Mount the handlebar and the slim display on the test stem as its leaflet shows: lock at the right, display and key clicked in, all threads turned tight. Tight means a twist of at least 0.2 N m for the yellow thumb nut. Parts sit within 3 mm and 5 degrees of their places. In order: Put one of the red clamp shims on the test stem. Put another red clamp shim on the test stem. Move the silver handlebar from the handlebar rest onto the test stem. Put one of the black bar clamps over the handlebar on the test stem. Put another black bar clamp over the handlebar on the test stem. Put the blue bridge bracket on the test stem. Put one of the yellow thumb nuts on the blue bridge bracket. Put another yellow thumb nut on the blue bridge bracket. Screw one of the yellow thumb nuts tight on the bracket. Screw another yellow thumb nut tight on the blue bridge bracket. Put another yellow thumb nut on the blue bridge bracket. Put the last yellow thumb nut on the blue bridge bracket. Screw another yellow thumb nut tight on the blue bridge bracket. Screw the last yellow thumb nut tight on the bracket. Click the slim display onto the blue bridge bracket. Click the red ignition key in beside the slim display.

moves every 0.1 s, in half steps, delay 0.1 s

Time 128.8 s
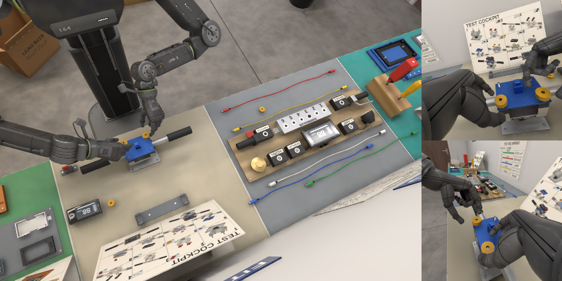C566 R445720342518580557595500470024t512514604i513564605m505537562r492534555l482533550e345676346 L464720355472588462432509572023t513485605i513436606m505463562r492466555l482467550e513693443

L497500492491456518500e324612562
L502506496493454517500e318592554
L503506498494456516500e340560533
L503506498495468511500
L502502499
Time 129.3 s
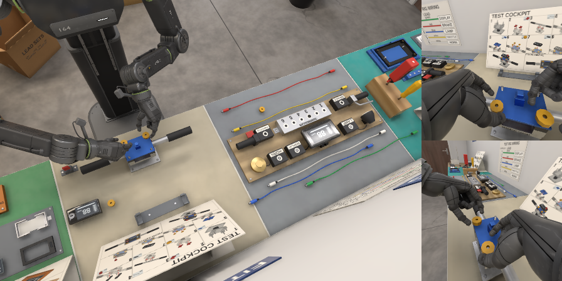C566 R445720343518580557595500470024t512514604i513564605m505537562r492534555l482533550e345676346 L464720352474581448412501547023t513485605i513436606m505463562r492466555l482467550e482713452

hold
hold
R500498503
hold
hold
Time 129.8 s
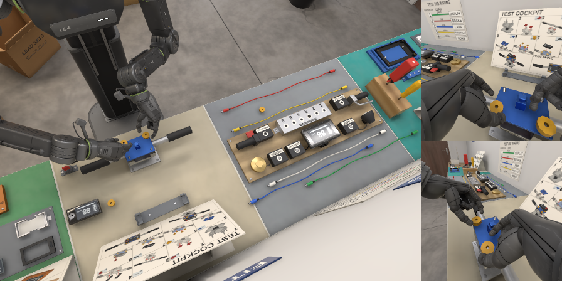C566 R445720342518580557595500470024t512514604i513564605m505537562r492534555l482533550e345676346 L464720352476580445408500540023t513485605i513436606m505463562r492466555l482467550e475714453

L498498501e490502500
R497498502 L497498502
L497498502
hold
hold
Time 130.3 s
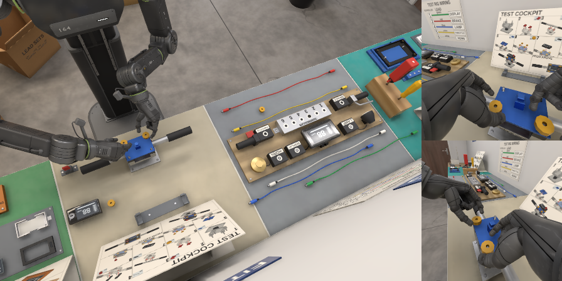C566 R445720342518580557595500470024t512514604i513564605m505537562r492534555l482533550e344676346 L464720352476580445408500540023t513485605i513436606m505463562r492466555l482467550e474714453

R500500503
hold
R500502503t500505500i500495500 L500500503t500495500i500506500
R501508502 L501506502
R501514502t500505500i500495500 L501514502t500495500i500506500
R503518500t500504500i500494500 L501518502t500495500i500507500
R501516502t500504500i500494500 L501516502t500495500i500507500
R501510502t500504500i500494500 Lt500495500i500507500
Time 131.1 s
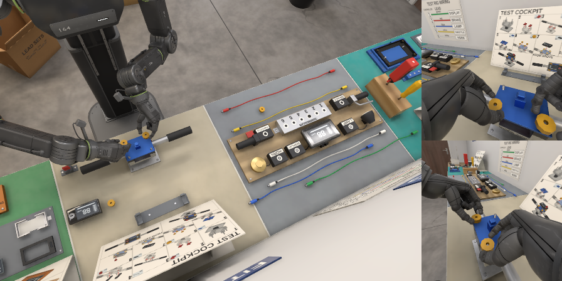C566 R445722342518580557595500470016t513519605i513559606m505536562r492534555l482533550e345677346 L464722352476580445408500540015t513480605i513442606m505463562r492466555l482467550e474714454

Rt500504500i500498500 Lt500497499i500506498
Rt500500499i500498500 L500502503t501485495i502516494m501500498r500500499l500500499
Rt500509498i501489497m500500499r500500499l500500499 Lt502475491i505525489m501500497r500500497l500500498
Rt501520493i503478491m500500497r500500497l500500498 Lt502471488i505529486l501500498
Rt503529489i506470486l501500498 Lm500500497l501500498
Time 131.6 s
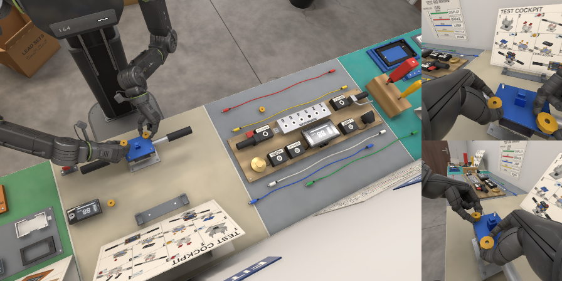C566 R445723342518580557595500470011t513522604i513555606m505536562r492534555l482533550e345678347 L464723351476580445408500540010t514477604i513446605m505463561r492466554l482467549e474714454

Rm500500497l501500498 Lm500500497r500500498l501500498
Rm500500497r500500498l501500498 Lr500500498
Rr500500498 Lm500500497r500500498l500500498
Rm500500497r500500498l500500498
Lm500500497r500500498l500500498
R500498503501506502500t502528488m500500497r500500498l500500498 L502498503498506501500
